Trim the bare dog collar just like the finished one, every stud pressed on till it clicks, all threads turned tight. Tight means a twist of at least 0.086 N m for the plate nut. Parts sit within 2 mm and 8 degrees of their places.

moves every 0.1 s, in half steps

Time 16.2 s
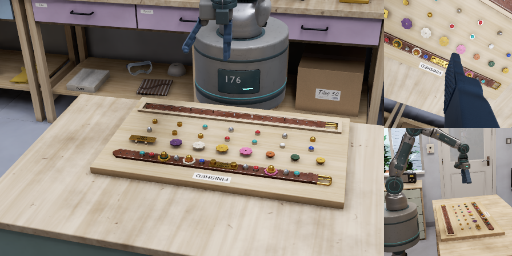C531 R516646592500600501599500488090e531541676

R500498502500500500495
R494500503500494500500
R486506504502486498489
R471514507502476496500
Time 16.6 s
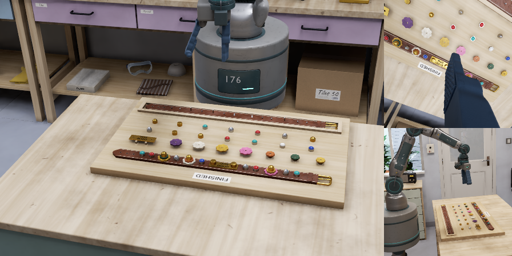C531 R514648592501600502600499494077e530541675

R457522509504468494491
R442530512504464494500
R434538512504462494492
R431544511502462496500
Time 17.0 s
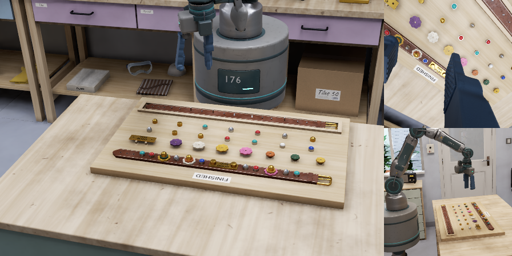C531 R502654593505600505598494520060e525544671

R429546512503462496492
R431548512503462495500
R434552511504462495492
R438556510504462495500
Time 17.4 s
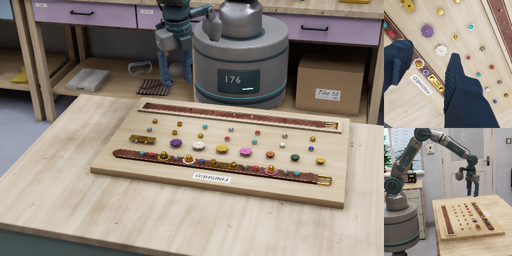C531 R489665595508599509589489545044e516549665

R440556509504462497492
R443558512504462497500
R445560512503462495493
R448562509504462495500
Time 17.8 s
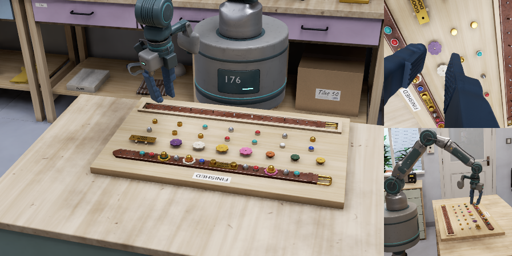C531 R477677597509599514573484566029e508557658

R450566509504462495500
R452568509504462496500
R454570508503464495500
R460566508502464496500
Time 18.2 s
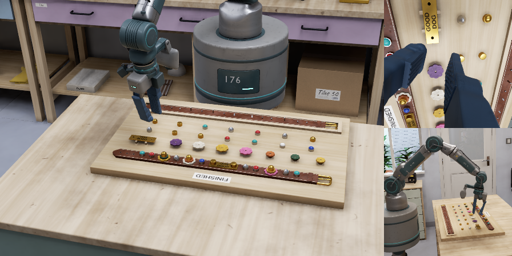C531 R467692598509598519553479582029e499567651

R466560506502462496500
R475546505502464496500
R482536504503470496500
R489522505502478499500
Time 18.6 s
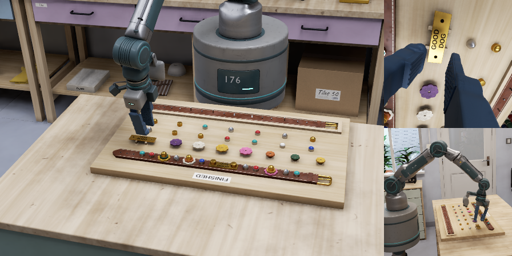C531 R462701599508597523532476592029e495575647

R495512504502486499500
R499504503500492500500
hold
hold
R502496501
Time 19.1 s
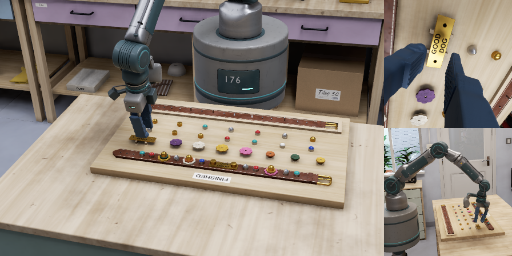C531 R461703599507597523527476593029e494577646

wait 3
R503496503
R505494503
hold
hold
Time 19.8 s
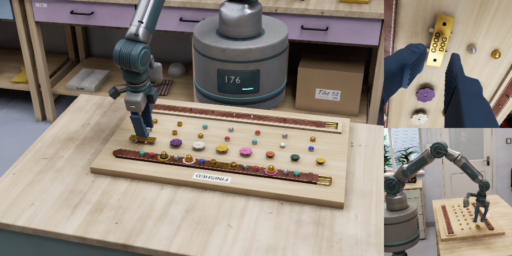C531 R461702599507597523527476593029e494576646

hold
R519516501
R535532500500498500500
R537538500
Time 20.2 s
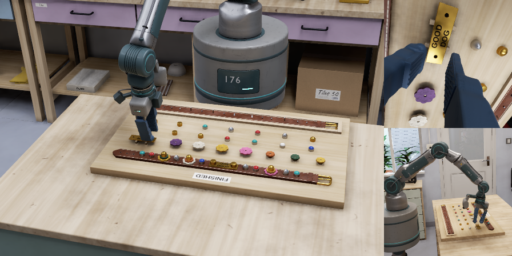C531 R465707599507597524526476593029e495577644

R523530500
R509522502
R502516501
R502508499
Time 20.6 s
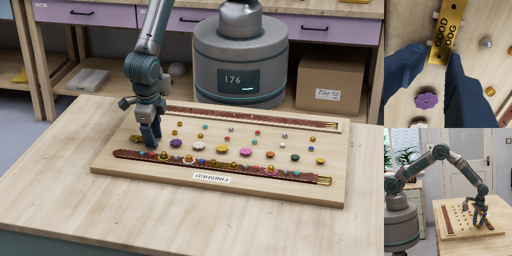C531 R467711599507597524526476593029e496580642

hold
hold
R502496501500500500491
hold
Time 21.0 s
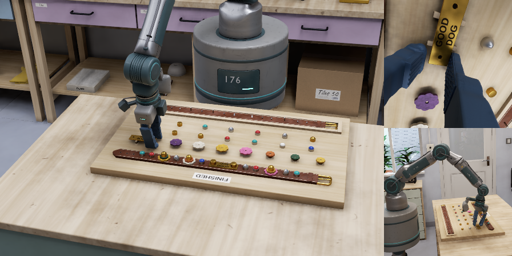C531 R467711599507597524526476593024e496581642

hold
hold
hold
R501490502
R502480501
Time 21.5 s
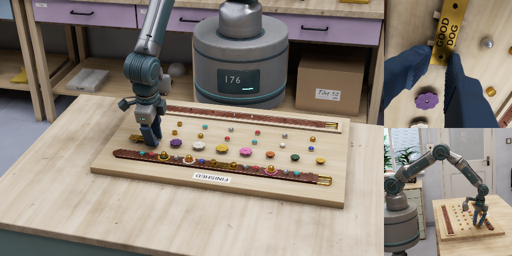C531 R467711599507597524526475593023e496580642

R505466503
R512460505
R524458512
R541464520
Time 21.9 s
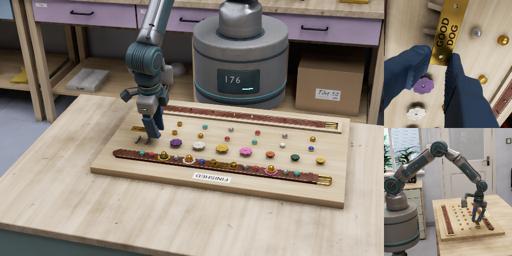C531 R470704600507597523526476593023e498575645

R562472529
R578482537
R592490543
R602494547
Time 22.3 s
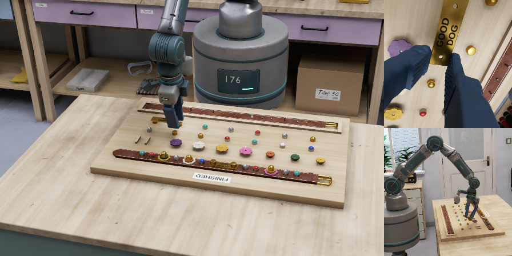C531 R486701607506597523526476593023e506566648

R604496548
R604498549
R604498549499502498500
R606498548
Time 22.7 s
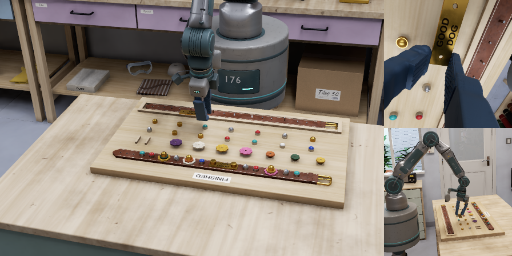C531 R506701617506597523527476593023e517559652

R604496548
R603498548
R593502543
R579508536
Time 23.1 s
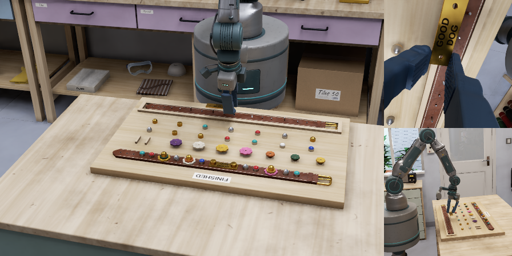C531 R526701626506597523527476593023e527554655

R559512527
R543516519
R527514513
R515510508
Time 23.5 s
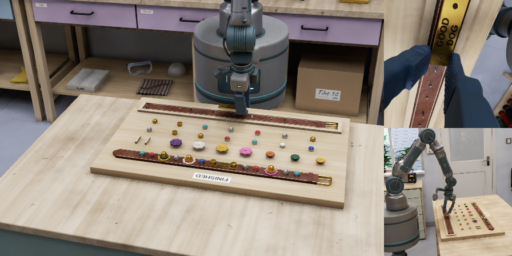C531 R534705629507597523527476593023e533555653

hold
R503500503
R501498502
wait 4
R496498501
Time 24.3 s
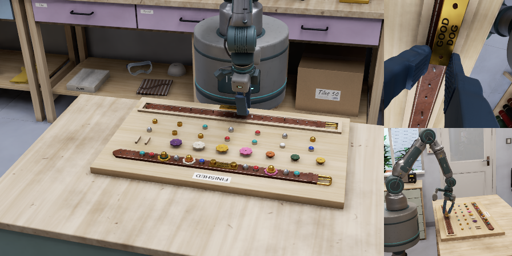C531 R534705629507597523527476593023e533555653

hold
hold
R501498502
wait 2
R520500498494500502500
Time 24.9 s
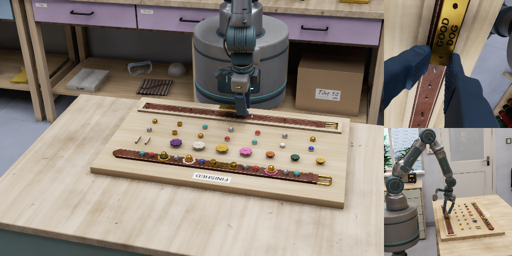C531 R534705629507597523527476593023e533555653

R540502495490502503500
R545506496490502503500
R534512496
R520518498
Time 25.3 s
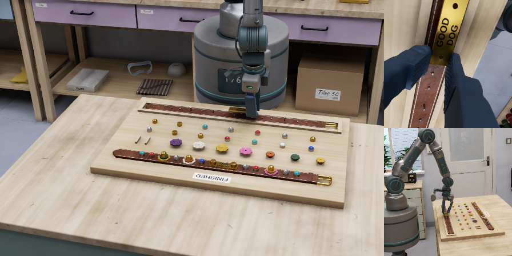C531 R542707628505598518528481594023e538555653

R512518499
R504516501
R501514502
hold
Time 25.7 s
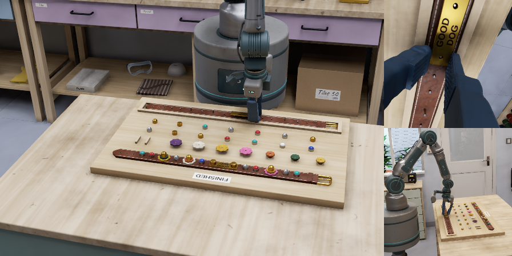C531 R543711628505598517528482594023e539558650

hold
R499502502502500499510
R499502502502500499505
hold
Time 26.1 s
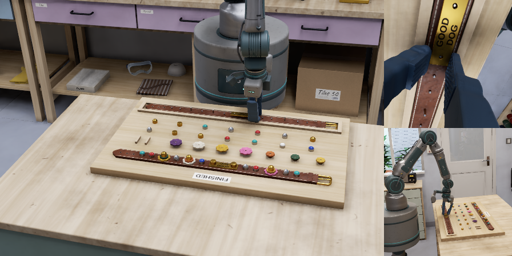C531 R543710628505598518528481594025e539558650

hold
R499506498
R501496504
R500486506
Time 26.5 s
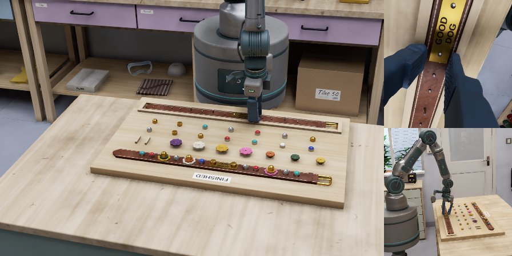C531 R543710628505598518528482594028e539558650

R497472505
R492462502500500500493
R478460496502500499500
R459468489504500499500
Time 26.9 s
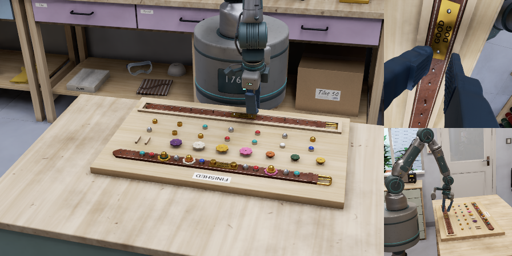C531 R540703627506598519528481594021e538554655

R436478479506500498500
R417488472506498498500
R403492468506498498500
R395496466506500500500
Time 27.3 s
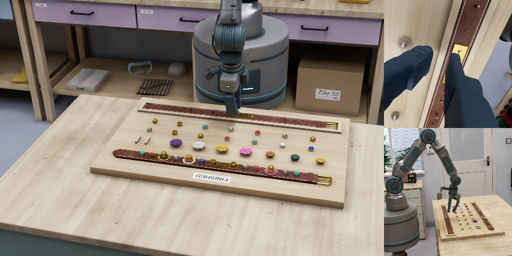C531 R523701621508597523527476593021e528555654

R390498464506500500500
R390500464506500500500
R390498463506498500500
R392498464506498500500
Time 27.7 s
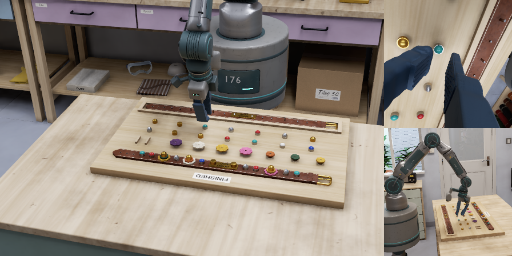C531 R501701614509596527526471592021e516561650

R404502469
R418508475504500501500
R438512480506500500500
R456514485506498500500
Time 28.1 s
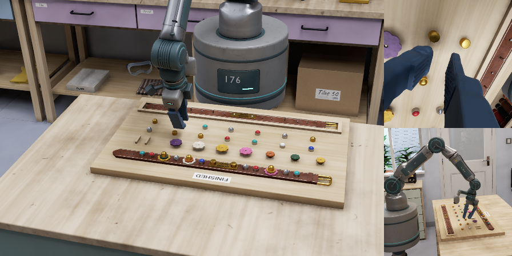C531 R485703608510594532526467591021e506569646

R475512490504498501500
R487508497
R496504499502500499500
hold
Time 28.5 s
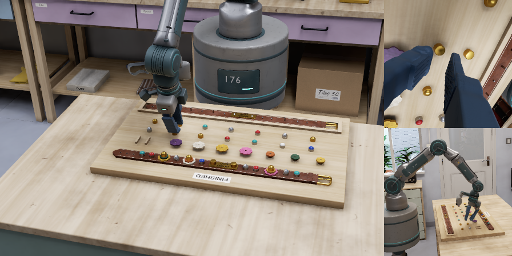C531 R482705608510594534525465590021e503573644

R502498501500500500500
hold
hold
R496508509
